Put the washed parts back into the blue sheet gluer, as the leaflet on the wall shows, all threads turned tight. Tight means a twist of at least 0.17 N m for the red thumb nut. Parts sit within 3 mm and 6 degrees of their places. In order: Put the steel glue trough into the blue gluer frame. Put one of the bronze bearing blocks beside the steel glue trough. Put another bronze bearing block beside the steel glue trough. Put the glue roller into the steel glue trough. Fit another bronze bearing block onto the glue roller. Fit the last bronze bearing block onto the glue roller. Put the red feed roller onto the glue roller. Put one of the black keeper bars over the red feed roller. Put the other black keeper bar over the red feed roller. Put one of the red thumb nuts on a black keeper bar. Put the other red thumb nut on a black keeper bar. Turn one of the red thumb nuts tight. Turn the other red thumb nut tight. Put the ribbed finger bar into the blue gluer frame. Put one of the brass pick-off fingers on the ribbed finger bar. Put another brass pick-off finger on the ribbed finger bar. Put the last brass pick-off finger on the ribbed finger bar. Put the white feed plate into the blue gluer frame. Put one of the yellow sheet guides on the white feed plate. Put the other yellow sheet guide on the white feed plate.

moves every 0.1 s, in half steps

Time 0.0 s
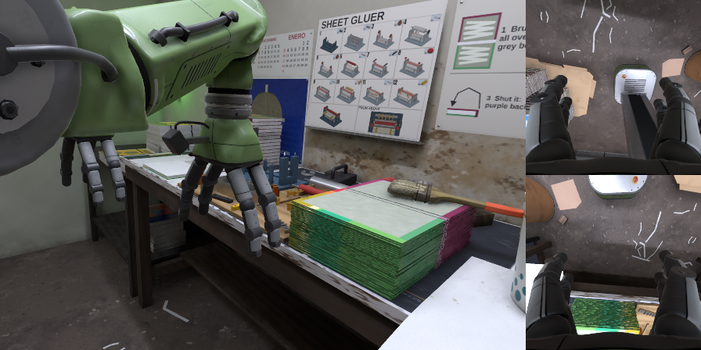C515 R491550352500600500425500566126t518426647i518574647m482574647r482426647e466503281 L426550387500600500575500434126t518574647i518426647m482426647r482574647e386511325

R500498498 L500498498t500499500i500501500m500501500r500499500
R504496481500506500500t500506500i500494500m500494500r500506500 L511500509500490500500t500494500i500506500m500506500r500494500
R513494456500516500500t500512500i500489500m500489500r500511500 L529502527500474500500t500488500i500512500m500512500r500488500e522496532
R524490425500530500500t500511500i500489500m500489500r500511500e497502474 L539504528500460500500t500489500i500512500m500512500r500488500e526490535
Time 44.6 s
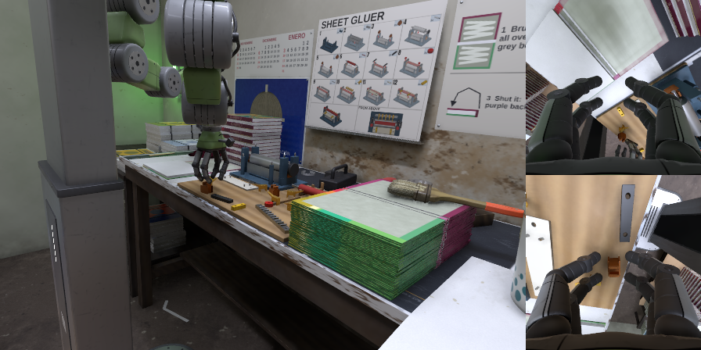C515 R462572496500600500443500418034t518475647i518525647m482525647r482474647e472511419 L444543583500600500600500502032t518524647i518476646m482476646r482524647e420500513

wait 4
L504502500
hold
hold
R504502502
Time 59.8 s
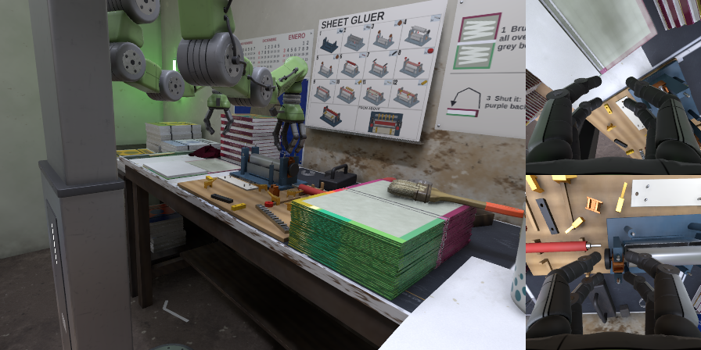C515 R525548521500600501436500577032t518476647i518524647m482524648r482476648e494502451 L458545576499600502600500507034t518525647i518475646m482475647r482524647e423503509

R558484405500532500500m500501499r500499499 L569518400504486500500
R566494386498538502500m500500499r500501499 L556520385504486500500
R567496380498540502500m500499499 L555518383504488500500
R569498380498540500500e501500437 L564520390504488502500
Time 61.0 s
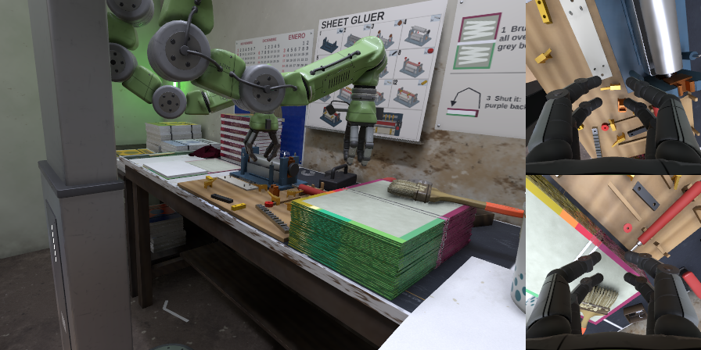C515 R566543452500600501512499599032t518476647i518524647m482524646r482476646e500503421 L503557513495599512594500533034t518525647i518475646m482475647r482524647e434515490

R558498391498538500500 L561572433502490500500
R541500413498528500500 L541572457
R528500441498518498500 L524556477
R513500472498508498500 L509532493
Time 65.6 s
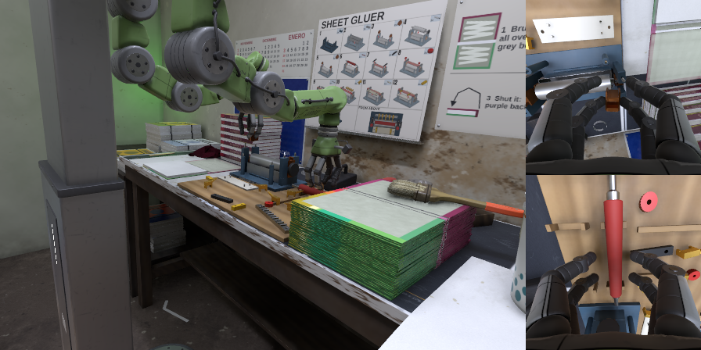C515 R551572492500600500425500434047t518469647i518531647m482532647r482468646e499506436 L488543561494599511440487579034t518525647i518475646m482482650r482517650e438511508

L493528523506476499500
L499536506502492500500
L502524498
hold
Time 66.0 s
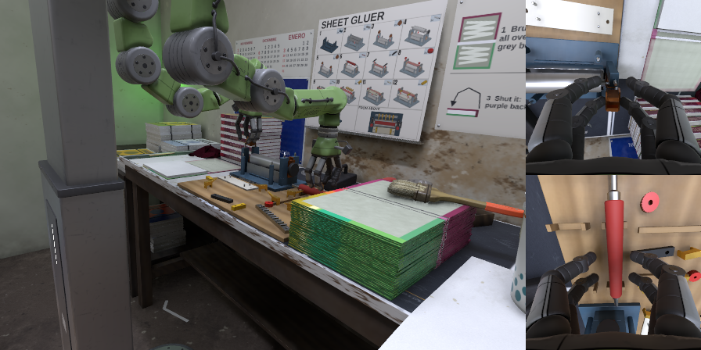C515 R551572492500600500425500434047t518469647i518531647m482532647r482468646e499504436 L487548564493599512431486571034t518525647i518475646m482482650r482517650e438515509

hold
L502500500
hold
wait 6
L504504500
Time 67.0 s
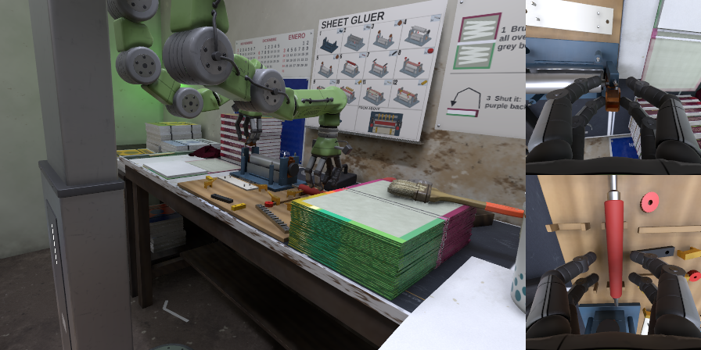C515 R551572492500600500424500435047t518469647i518531647m482532647r482468646e499504436 L487548564493599512432486572034t518525647i518475646m482482650r482517650e438515509

L504510502498500500500
L504510502
Re498502502 L502508502498500500500e498494504
L502504502493500507500
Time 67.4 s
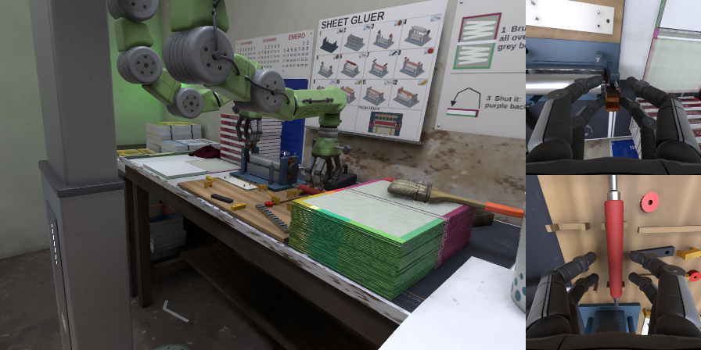C515 R551572492500600500424500435047t518469647i518531647m482532647r482468646e499504436 L487550564492599510432487572034t518525647i518475646m482482650r482517650e438515510

L502500502487500513500
L502500502487500511500
L500502504491500505500
R502502500 L499504506488500497500
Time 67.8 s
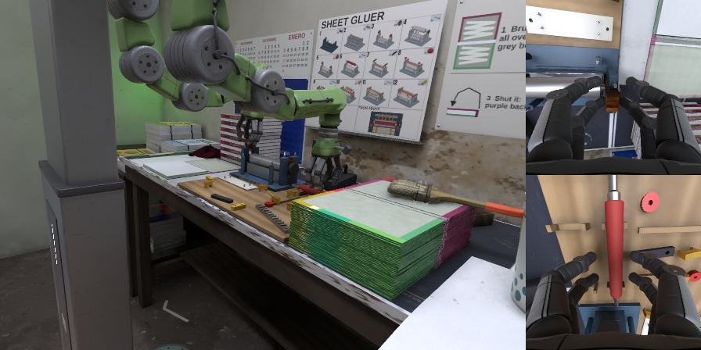C515 R551572492500600500424500435047t518469647i518531647m482532647r482468646e499504436 L486551565486599502432489573034t518525647i518475646m482482650r482517650e441510513

L499502506485500494500
L499504506485500492500
L503504506487502491500
L504506504492500497500
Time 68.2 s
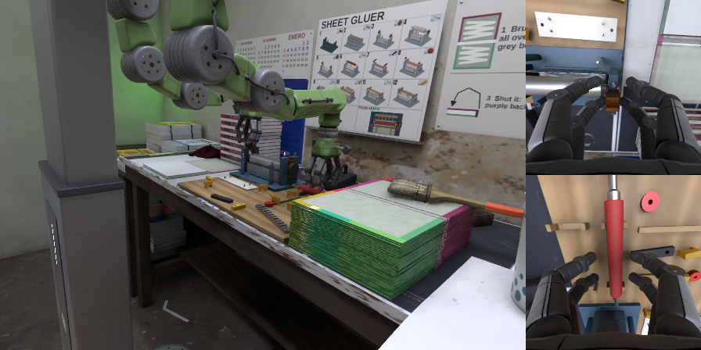C515 R551572492500600500424500435047t518469647i518531647m482532647r482468646e499504436 L486552566491599492433500574034t518525647i518475646m482482650r482517650e441509517

L504506500496500500500
L504504500498500502500
hold
hold
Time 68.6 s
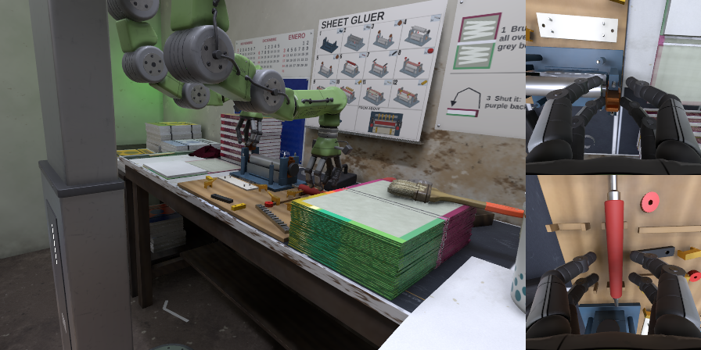C515 R551572492500600500424500435047t518469647i518531647m482532647r482468646e499504436 L486552566490599490432501574034t518525647i518475646m482482650r482517650e442508518

L502500498
hold
hold
hold
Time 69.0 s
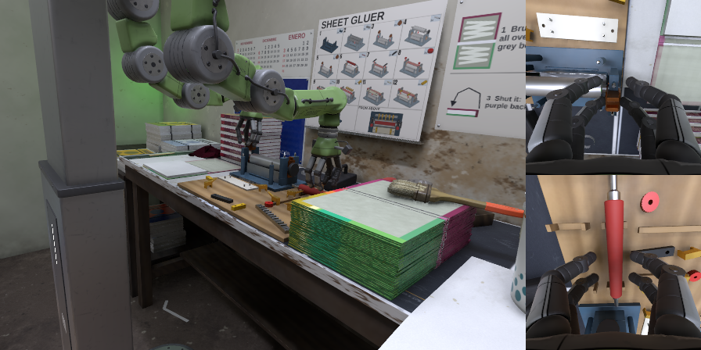C515 R551572492500600500424500435047t518469647i518531647m482532647r482468646e499504436 L486552566490599490432501574034t518525647i518475646m482482650r482517650e442508518

L502500498
hold
hold
hold
L502516498
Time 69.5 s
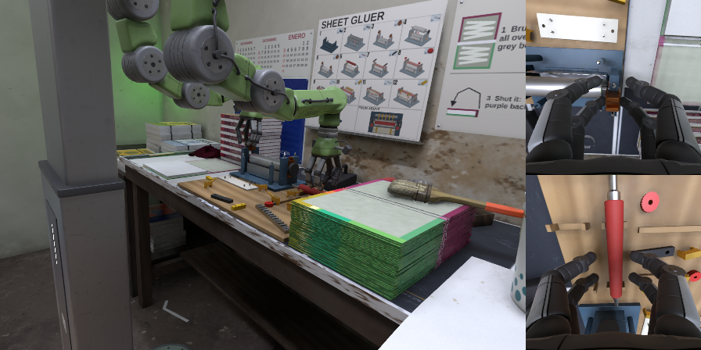C515 R551572492500600500424500435047t518469647i518531647m482532647r482468646e499504436 L486552566490599490432501574034t518525647i518475646m482482650r482517650e441508518

L502532498e496514500
L502534500e496510498
L502526500e496506498
L502514500e496504500
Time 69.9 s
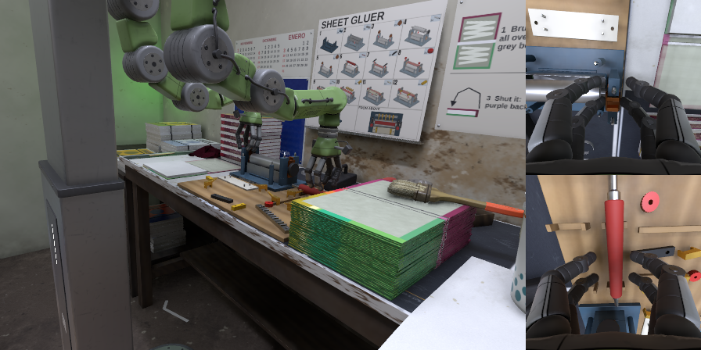C515 R551572492500600500424500435047t518469647i518531647m482532647r482468646e499504436 L486558566490599490432501574034t518525647i518475646m482482650r482517650e441511517

L502506498
hold
hold
R500518498t500503500i500497500m500497500r500502500 Lm500510497r500490497
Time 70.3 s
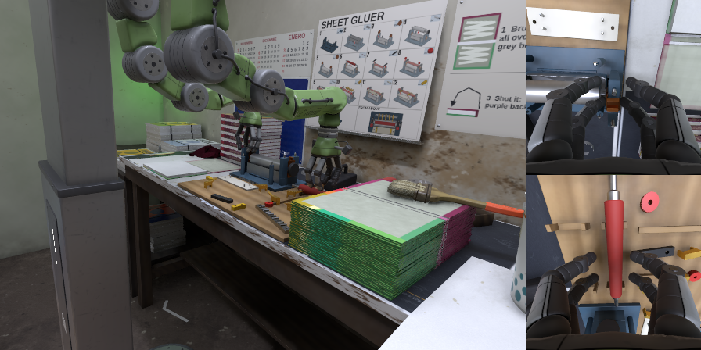C515 R551572492500600500424500435047t518469647i518531647m482532647r482468646e499504436 L486559566490599490432501574034t518525647i518475646m482482650r482517650e441511517

R498534496t500505500i500495500m500495500r500505500 Lm500503499r500497499
R497542494t500505500i500495500 Lm500499500r500501500
R500536498500500500500t500505500i500495500m500495500r500505500 Lt500502500i500498500m500499500r500501500
R502524498t500505500i500495500m500495500r500505500 Lt500503500i500497500m500498500r500502500
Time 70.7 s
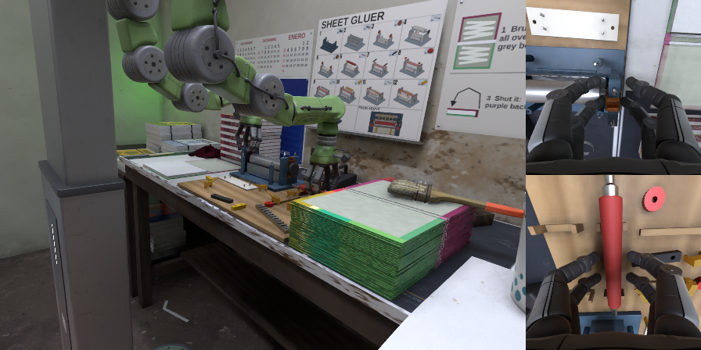C515 R551579492500600500424500435036t518474647i518527647m482527647r482473646e499507436 L486559566490599490432501574034t518525647i518475646m482481650r482519650e441511517

R502510500t500505500i500495500m500495500r500504500 Lt500504500i500496500m500497500r500502500
Rt500505500i500495500m500495500r500504500 L502502500m500496499r500503499
Rt500505500i500495500m500495500r500504500 Lt500499500i500499500
Rt500505500i500495500m500495500r500504500 Lt500497500i500502500m500496500
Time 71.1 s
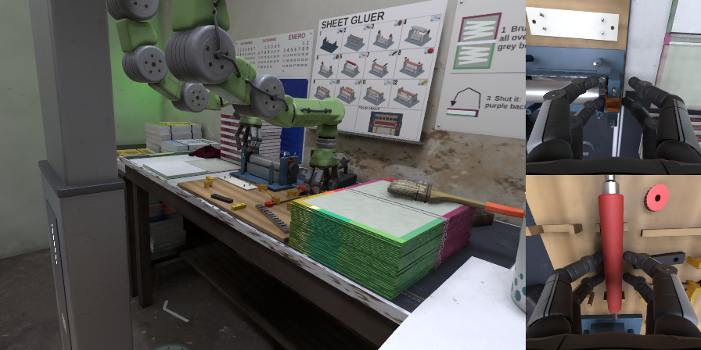C515 R551580492500600500424500434025t518480647i518521647m482521647r482478646e499507436 L486559566490599490432501574041t518529647i518471647m482479649r482521650e441511517

Rt500500499i500495500m500495500r500504500 Lt500496500i500504500m500496501
Rt500500499i500500499m500500499r500504500 Lt500497500i500505500m500496501
Rt500505498i500495498m500495498r500504499 Lt500498500i500503500
Rt500513496i500486495m500486495r500513495 Lm500496501
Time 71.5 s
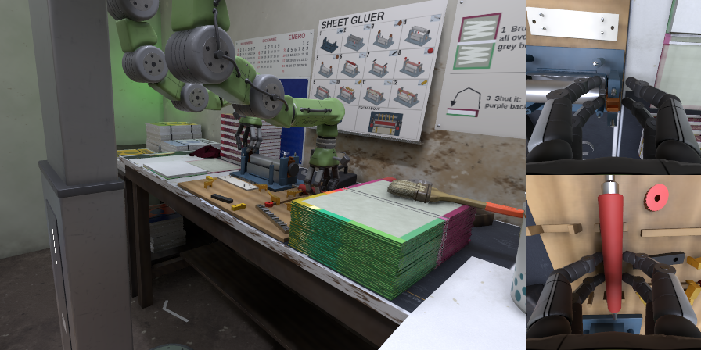C515 R551580492500600500424500434024t518480647i518520647m482520646r482480647e499507436 L486559566491599490432501574033t518524647i518476647m482479649r482522649e441511517

Rt500519493i500476490m500476490r500523490
Rt500521492i500473488m500473488r500525488
Rt500520492m500474489r500525489
Lm500495501
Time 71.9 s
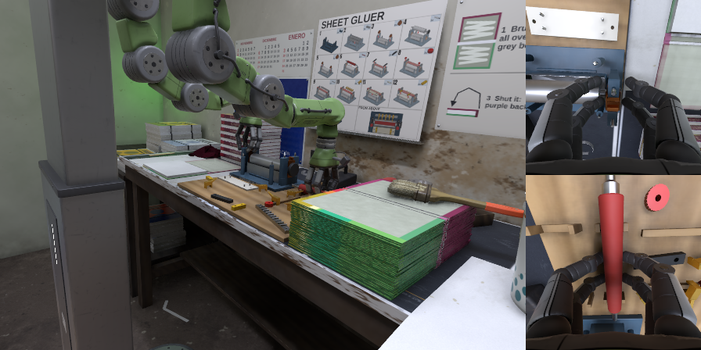C515 R551580492500600500425500434020t518482646i518518646m482518646r482482646e499507436 L486559566491599490432501574032t518524647i518476647m482478649r482522649e441511517

hold
R502500498
hold
Lm500495502
hold
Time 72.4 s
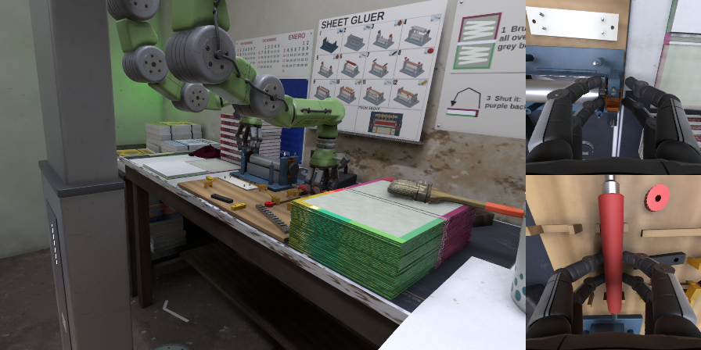C515 R551580492500600500425500434020t518482646i518518646m482518646r482482646e499507436 L486559566491599490432501574032t518524647i518476647m482478649r482522649e441511517

Lm500494502
hold
hold
hold
hold
hold
hold
Lm500493501
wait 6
Lm500493501
hold
hold
hold
hold
Lm500493501
hold
hold
hold
R502482498 L504478498
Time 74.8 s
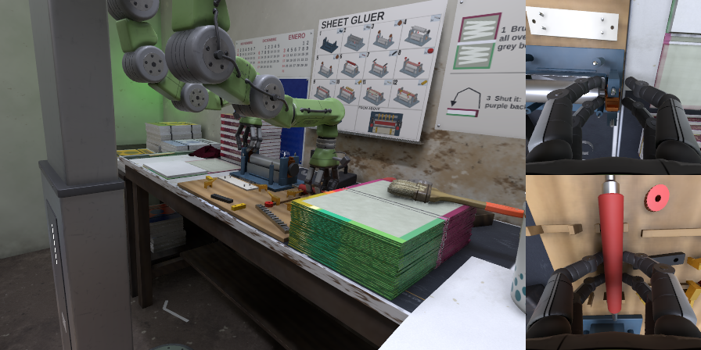C515 R551580492500600500425500434020t518482646i518518646m482518646r482482646e499507436 L486559566491599490432501574032t518524647i518476647m482478649r482522649e441511517

R502462498 L501452494
R502434498 L490436481502502500500m500498500
R502414498 L474440463504504498500m500502498r500502499
R500402500 L457460440506508495500m500502497r500504498
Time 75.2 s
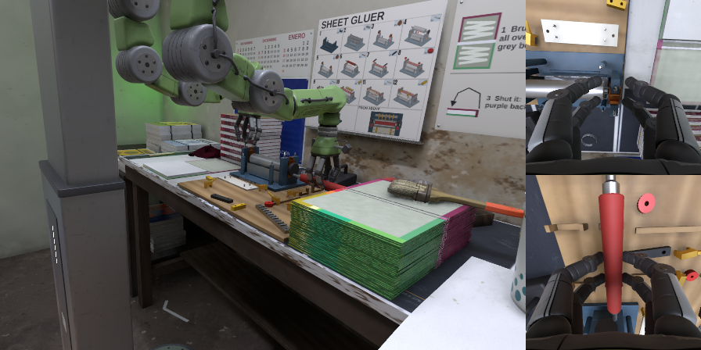C515 R551569491500600500424500435020t518482646i518518646m482518646r482482646e498504435 L484548563491599492433500575032t518524647i518476647m482473650r482522649e438505514

R497402506 L443484422506512495500m500502497r500503498
R485410524 L433502407506514495500m500501498r500501498
R471418546 L429508401505516493500m500501499
R450442572 L427508402503516494500
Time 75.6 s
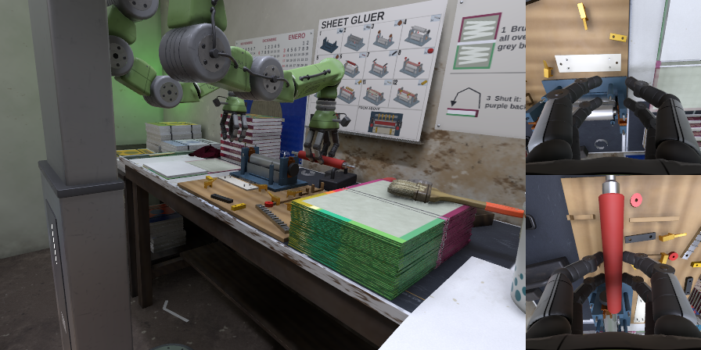C515 R547550496500600500424500435020t518482646i518518646m482518646r482482646e498497438 L471546545496600498440499580032t518524647i518476647m482475647r482524647e422508496

R434466592 L431508407503514494500m500501500
R425486603 L447508425502510496500
R423496605 L464508450502508498500
R423502607500498502500 L485506474
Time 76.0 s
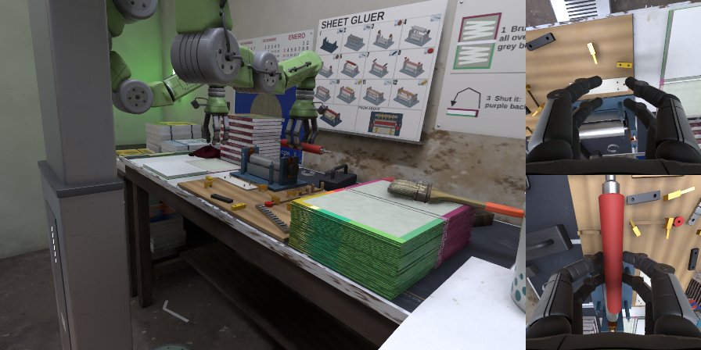C515 R532545515500600499424500435020t518482646i518518646m482518646r482482646e496493449 L459547530500600501447499585032t518524647i518476647m482476647r482524646e406512482

R423502607e482478574 L497504490
R423502607e478474577
R425506603502500500500
R432514592
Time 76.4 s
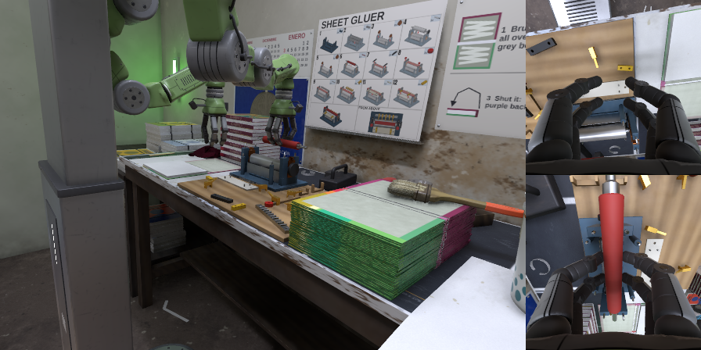C515 R516547537500600498425499434020t518482646i518518646m482518646r482482646e492489465 L459548529500600501448499585032t518524647i518476647m482476647r482524646e405512481

R444522575
R469534544
R490540517
R504530502
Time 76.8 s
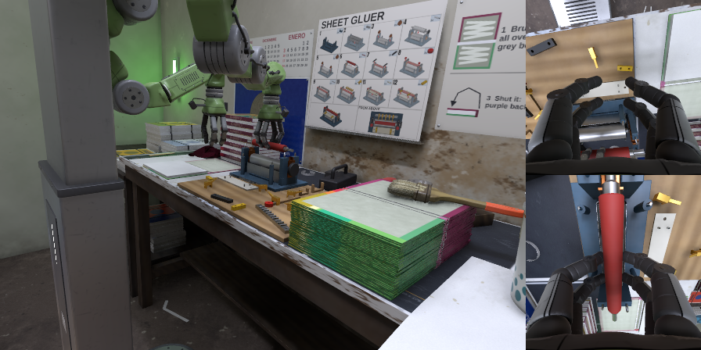C515 R508553548500600498425499434020t518482646i518518646m482518646r482482646e490488473 L458548529500600501448500585032t518524647i518476647m482476647r482524646e405512481

R506512497
hold
hold
hold
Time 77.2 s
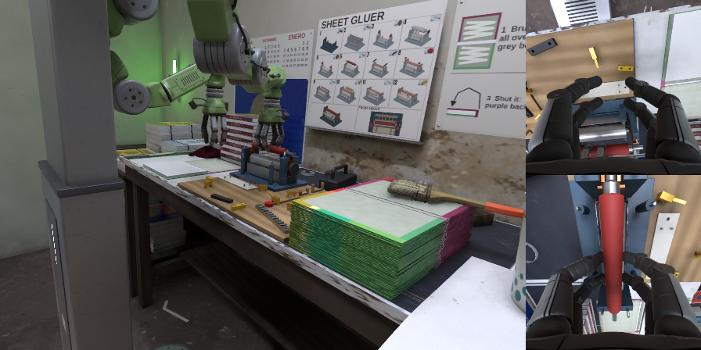C515 R508554548500600499425500434020t518482646i518518646m482518646r482482646e490489473 L459548529500600501448500585032t518524647i518476647m482476647r482524646e405512481

hold
hold
hold
hold
R502506498
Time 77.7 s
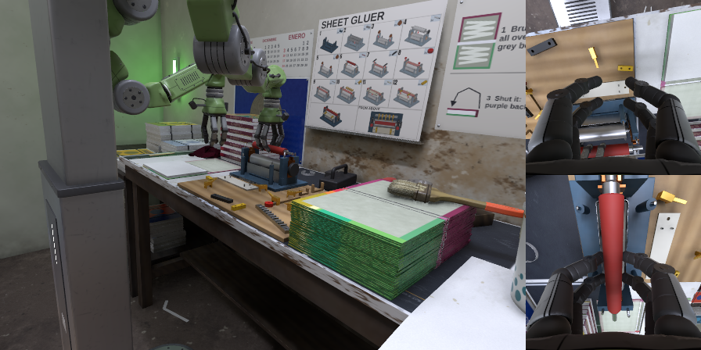C515 R508554548500600499425500434020t518482646i518518646m482518646r482482646e490489473 L459548529500600501448500585032t518524647i518476647m482476647r482524646e405512481

R500516498500498498500
R500524498
R502524500
R504514500
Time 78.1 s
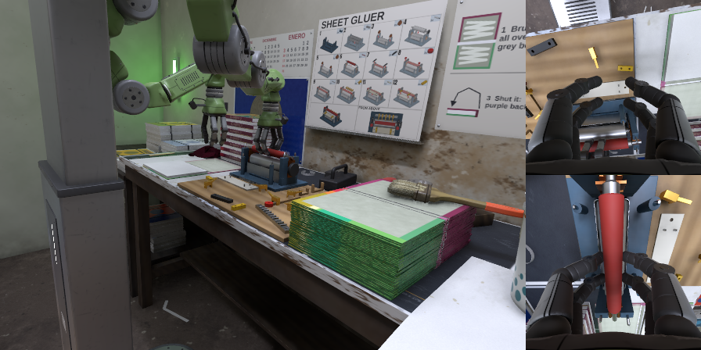C515 R508558548501600499425500433020t518482646i518518646m482518646r482482646e490490473 L459548529500600501448500585032t518524647i518476647m482476647r482524646e405512481

hold
hold
R502500500t500515494i500480492m500481492r500519492
Rt500505498i500493498m500493498r500507498
Rt500499500i500501500m500501500r500499500
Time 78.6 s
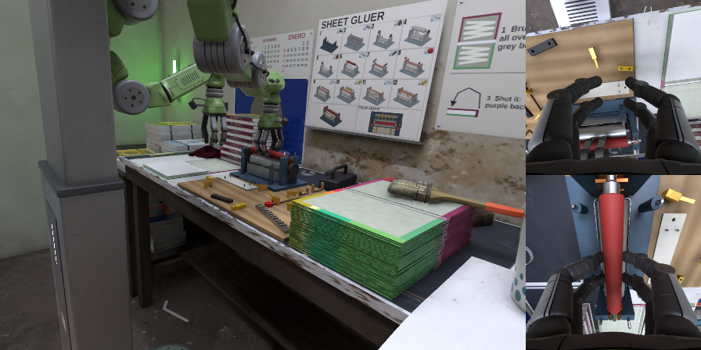C515 R508559548501600499425500433021t518482647i518519646m482519646r482481646e490491473 L459548529500600501448500585032t518524647i518476647m482476647r482524646e405512481

R502500498t500499500i500501500m500501500r500499500
Rt500498500i500501500m500501500r500498500
Rt500498500i500501500m500502500r500498500
Rt500494500i500505500m500505500r500495500
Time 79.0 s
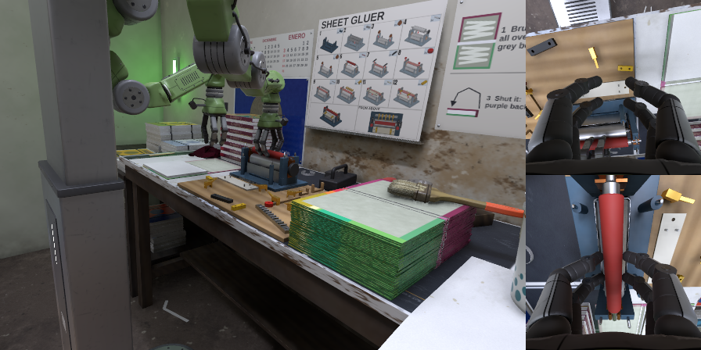C515 R508559548501600499425500433026t518479647i518521647m482521646r482479646e490491473 L459548529500600501448500585032t518524647i518476647m482476647r482524646e405512481

Ri500505500m500506500r500494500
Rm500504500r500496500
hold
Ri500501500
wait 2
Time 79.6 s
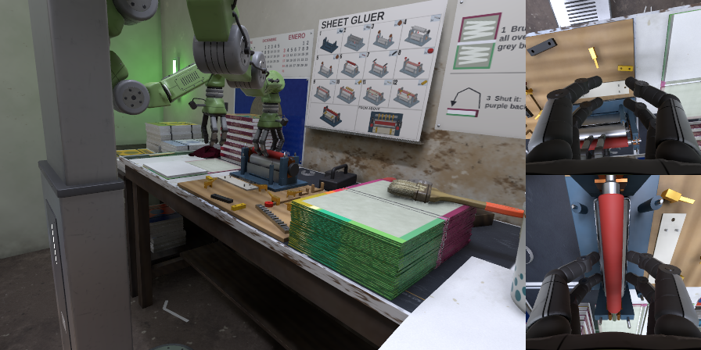C515 R508559548501600499426500433036t518473647i518526647m482526646r482474646e490491473 L459548529500600501448500585032t518524647i518476647m482476647r482524646e405512481

R502478500t500505500i500496500m500496500r500504500
R504454498500502500500
R510446483500510500500i500496500m500496500r500504500
R520458462500522500500t500505498i500492498m500493498r500507498
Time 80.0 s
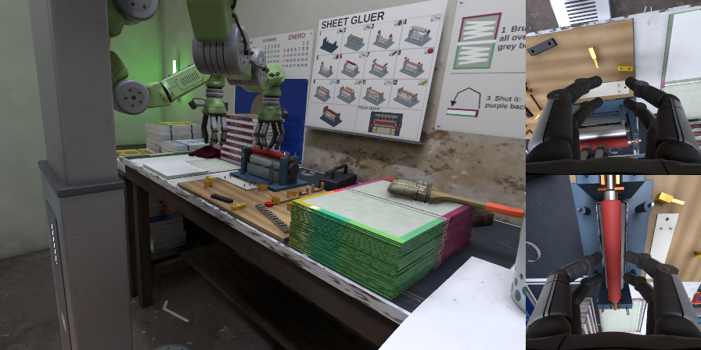C515 R508552547501600500424501435028t518478647i518522647m482523646r482477646e489489472 L459548529500600500448500585032t518524647i518476647m482476647r482524646e405512481

R532470430500540500500t500501500i500499500m500499500r500501500
R546480404500558502500
R552492388498568502500t500498501
R555500383498572502500
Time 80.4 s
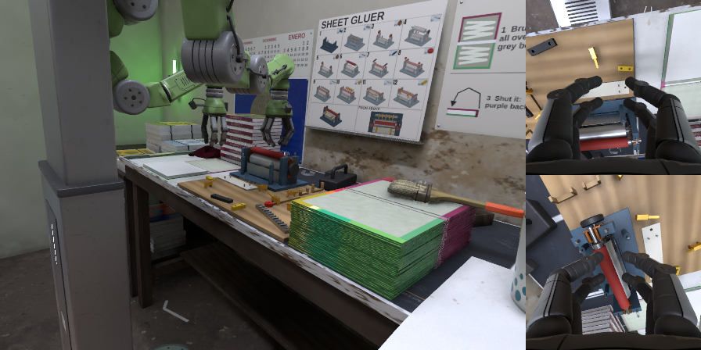C515 R516546529501600501406501466026t518479647i518521647m482521646r482479646e491495457 L459548529500600500448500585032t518524647i518476647m482476647r482524646e405512481

R552522388498570500500
R550544394498568500500
R549562398496564500500
R547570400498562502500
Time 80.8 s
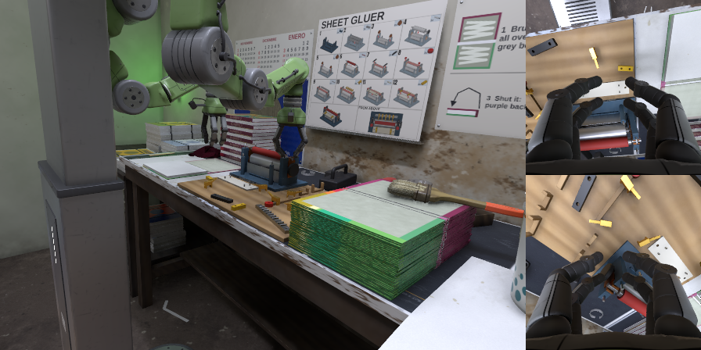C515 R525553507500600500401500513026t518479647i518521647m482521646r482478646e490505440 L459547529500600500448500585032t518524647i518476647m482476647r482524646e405512481

R545574400498560500500
R545574400498560500500e485536437
R544570405498560500500
R541566415500554500500
